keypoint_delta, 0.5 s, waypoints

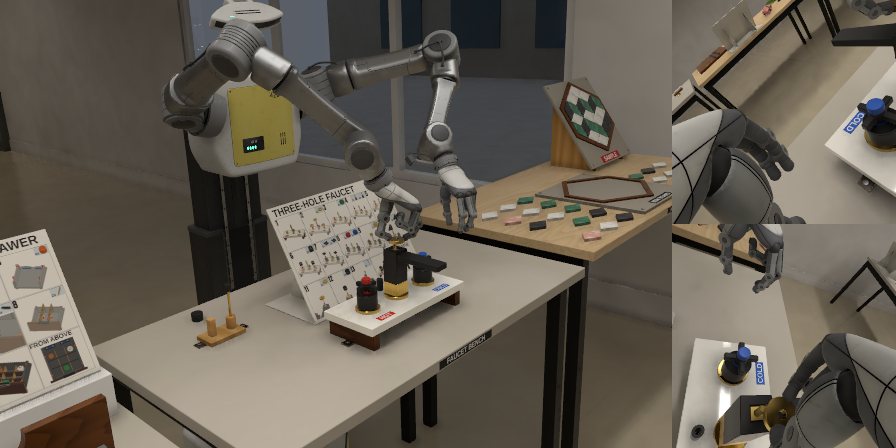R 112 510 1475, -14 99 2, 97 13 21, 14, tips 16 30 122, 18 72 123, 7 48 68, -11 46 60. L 281 546 1678, -1 100 0, -46 0 89, 46, tips 14 -20 134, 26 -82 136, 7 -82 135, -11 -44 71. Base. Camera 717, -2 30 95, 100 6 0

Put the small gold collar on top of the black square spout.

R498501508514502505487498499t500515494i502488496m500500500r500499501 L500500500498500504502500496t500500500i500500500m500500500r500500500 B500500500
